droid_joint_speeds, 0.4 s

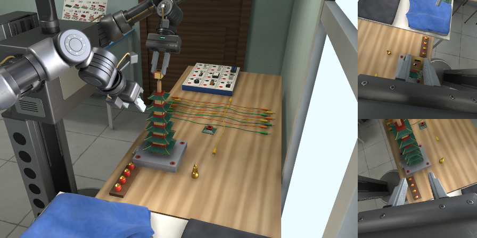R joints 119 58 -90 124 -58 31 -86, 445 -197 330, 10 62 -78, 99 -15 0, 46. L joints 120 29 -90 114 -49 25 -73, 447 7 361, 1 -63 -78, -100 -2 0, 25. Torso joints 647. Base. Camera 803 -933 762, -25 82 -51, 96 29 1

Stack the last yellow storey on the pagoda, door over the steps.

[-0.01, 0.00, 0.00, 0.00, 0.00, -0.01, 0.00, 0.58, -0.13, 0.01, -0.09, 0.10, 0.07, -0.19, -0.04, 1.00, 0.004, 0.000, 0.000, 0.000]
